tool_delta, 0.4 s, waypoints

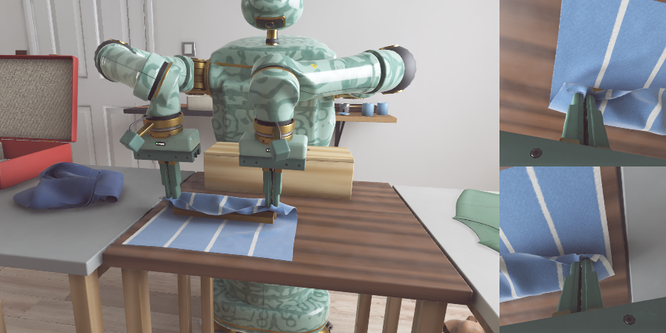R -144 216 619, 4 98 17, -98 1 18, 1. L 45 217 585, 3 98 18, -98 -1 19, 2. Base. Camera 272, 0 26 97, 100 -2 0

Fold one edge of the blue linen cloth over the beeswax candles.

R501500501500500500499 L501500502500501500503 B500500500
